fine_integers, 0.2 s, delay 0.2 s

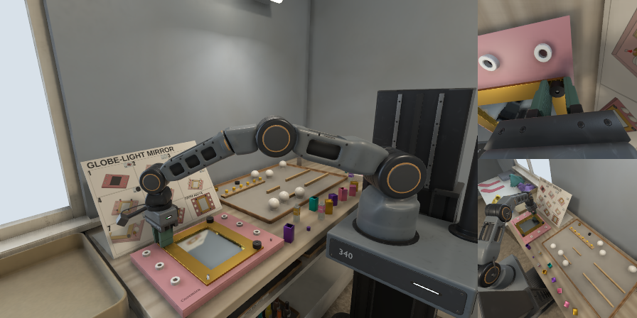R 482 -453 44, 0 0 -100, 2 -100 0, 24. Base. Camera 766 179 450, -66 -70 -25, -72 69 -3
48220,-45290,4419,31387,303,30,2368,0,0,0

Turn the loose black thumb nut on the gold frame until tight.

48235,-45309,4422,28471,-13265,-40,1770,-1,0,-1
